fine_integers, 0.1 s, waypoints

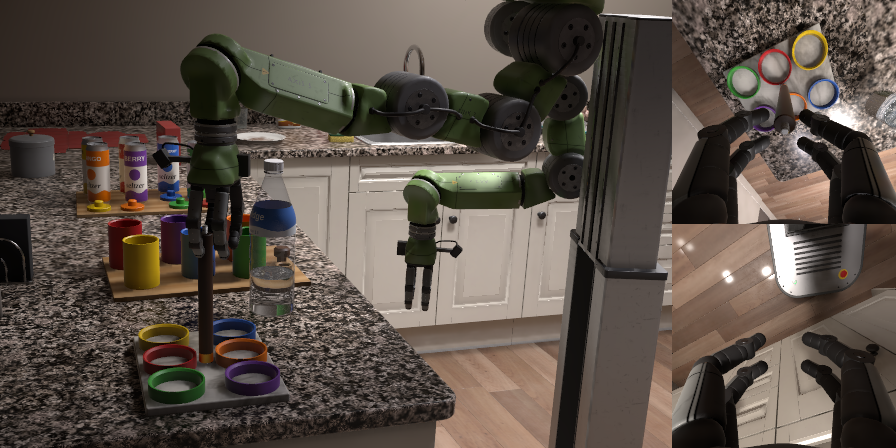R 246 -199 809, 0 0 -100, 12 99 0, 40, tips 18 -28 147, 18 28 146, -18 28 146, -18 -28 146. L 592 433 1114, 0 0 -100, -11 -99 0, 32, tips 18 24 146, 18 -24 147, -18 -25 147, -18 24 146. Base. Camera 388 1614 1471, 3 -96 -26, -100 -3 3
24551,-19905,80942,1928,31326,-54,3963,1842,-2756,14662,1842,2807,14624,-1842,2807,14624,-1842,-2808,14624,59220,43347,111372,31361,-1770,1,3231,1807,2408,14620,1842,-2423,14650,-1842,-2455,14654,-1842,2434,14613,0,0,0

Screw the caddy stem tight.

24539,-19972,80993,1925,31327,-34,4016,1842,-2780,14667,1842,2841,14631,-1842,2841,14631,-1842,-2842,14631,59455,42355,111372,30593,7106,-17,3268,1806,2475,14617,1842,-2502,14646,-1842,-2465,14649,-1842,2443,14608,8,71,-4
